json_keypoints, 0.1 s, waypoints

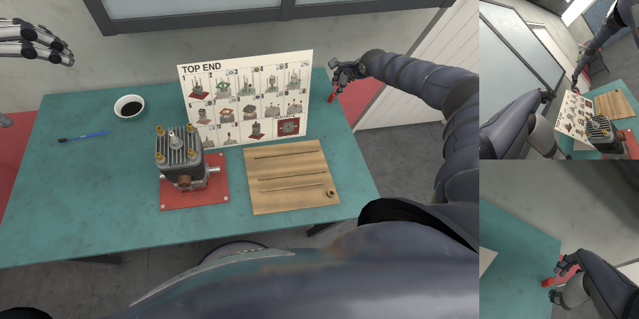R 620 -547 87, -1 1 -100, 93 -36 -2, 32, tips 15 23 124, 23 70 126, 6 70 125, -10 41 66, -21 40 59. L 420 201 481, 12 -41 -91, -23 87 -42, 96, tips 15 23 117, 21 -116 117, 4 -117 119, -12 -118 115, -28 -114 94. Base. Head -16 63. Camera 111 -18 731, 43 -12 -89, -27 -96 0
{"right": {"points": [622.1, -548.4, 206.8, 596.2, -537.9, 87.3, 644.7, -556.5, 86.4], "thumb": [14.8, 23.1, 124.4], "index": [23.3, 70.2, 125.7], "middle": [6.3, 69.9, 125.1], "ring": [-10.2, 40.5, 65.8], "little": [-21.2, 39.6, 59.0]}, "left": {"points": [406.1, 249.9, 589.9, 406.5, 251.6, 456.7, 433.5, 150.1, 505.9], "thumb": [15.2, 23.3, 117.0], "index": [20.9, -116.2, 117.5], "middle": [4.0, -117.3, 118.6], "ring": [-12.0, -117.7, 114.6], "little": [-28.0, -114.4, 94.5]}, "base": [0.0, 0.0, 0.000], "head": [-0.277, 1.102]}

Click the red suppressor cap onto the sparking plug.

{"right": {"points": [630.4, -554.8, 189.6, 605.4, -545.1, 69.7, 654.4, -565.2, 69.6], "thumb": [14.7, 23.2, 124.4], "middle": [5.4, 70.6, 125.3], "ring": [-10.3, 40.9, 65.0], "little": [-20.9, 39.6, 59.1]}, "left": {"points": [405.7, 250.2, 589.3, 406.1, 251.6, 456.0, 434.6, 150.7, 505.5], "thumb": [15.7, 23.2, 116.9], "middle": [4.0, -118.2, 119.0], "little": [-28.6, -114.8, 94.5]}, "base": [-0.3, 0.0, 0.001], "head": [-0.294, 1.102]}
